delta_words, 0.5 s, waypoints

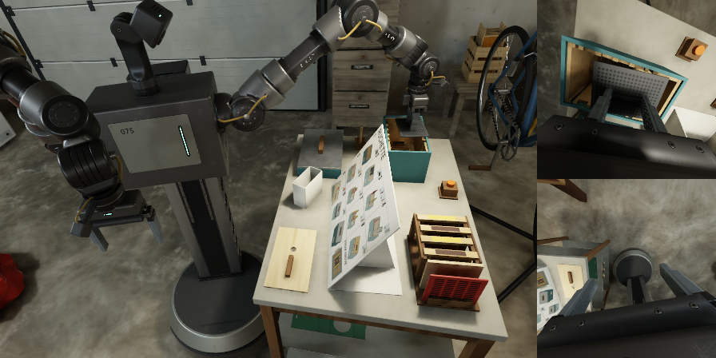R -349 536 472, 0 100 0, -100 0 -9, 110. L 429 666 1036, -1 100 0, -11 0 -99, 49. Base. Camera 846, -7 64 77, 99 10 0

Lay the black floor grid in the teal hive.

R right 0 L left 7 down 20 away 37 cw 5 close 10 B500500500
